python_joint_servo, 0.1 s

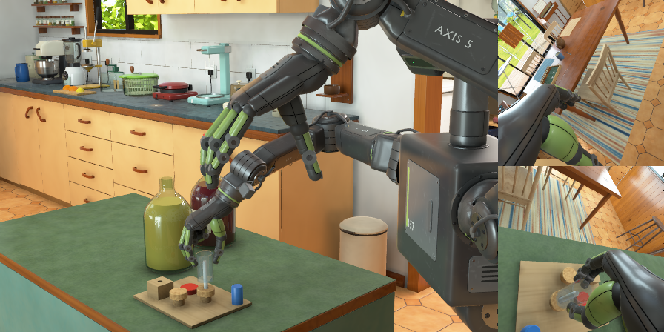R joints 100 73 -108 117 -118 54 -129, 478 -306 110, 0 3 -100, 100 6 0, 30, tips 16 23 124, 24 69 125, 7 68 125, -10 43 56, -22 41 51. L joints -6 123 41 91 114 -83 22, 421 372 463, 0 0 -100, -100 0 0, 96, tips 15 12 123, 21 -106 124, 4 -106 125, -13 -107 122, -28 -104 102. Torso joints 395. Base. Camera 506 1123 643, -9 -97 -22, -100 9 -2
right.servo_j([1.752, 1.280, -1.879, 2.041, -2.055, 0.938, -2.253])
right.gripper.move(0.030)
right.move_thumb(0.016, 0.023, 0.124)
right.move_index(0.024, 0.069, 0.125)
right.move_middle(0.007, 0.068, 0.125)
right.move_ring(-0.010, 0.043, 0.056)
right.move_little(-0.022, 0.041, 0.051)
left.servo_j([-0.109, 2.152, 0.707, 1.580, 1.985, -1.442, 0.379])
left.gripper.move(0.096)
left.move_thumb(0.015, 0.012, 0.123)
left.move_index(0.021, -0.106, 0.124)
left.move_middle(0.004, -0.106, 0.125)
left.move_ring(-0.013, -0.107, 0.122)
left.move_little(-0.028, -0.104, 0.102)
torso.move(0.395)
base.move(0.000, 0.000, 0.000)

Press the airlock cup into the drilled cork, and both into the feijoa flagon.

right.servo_j([1.740, 1.279, -1.883, 2.039, -2.070, 0.928, -2.245])
right.gripper.move(0.015)
right.move_thumb(0.017, 0.038, 0.120)
right.move_index(0.023, 0.061, 0.123)
right.move_middle(0.006, 0.062, 0.123)
right.move_little(-0.021, 0.041, 0.052)
